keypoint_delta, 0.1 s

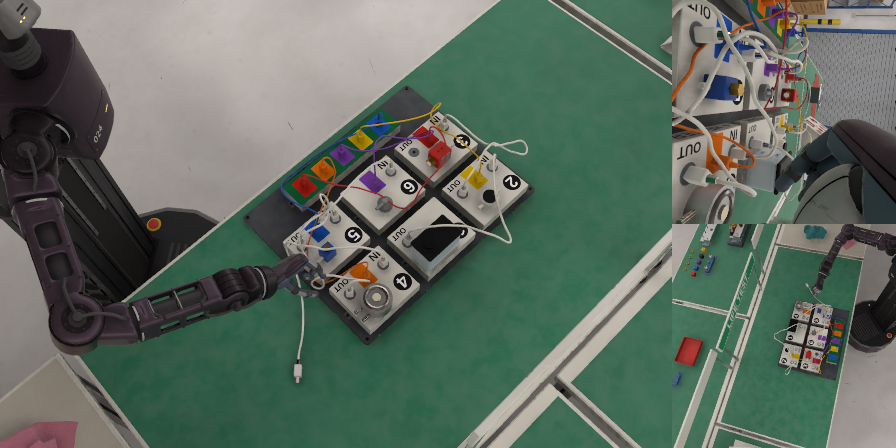R -109 1324 516, 72 66 -22, 34 -5 94, 16, tips 12 20 104, 13 60 105, 5 36 62, -8 35 54, -18 33 50. Base. Camera 1486, -5 90 44, 100 5 0

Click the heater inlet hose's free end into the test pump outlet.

R500496500485502477497501481t500499500i500500500m500500499r500499501l500500500 B500500500
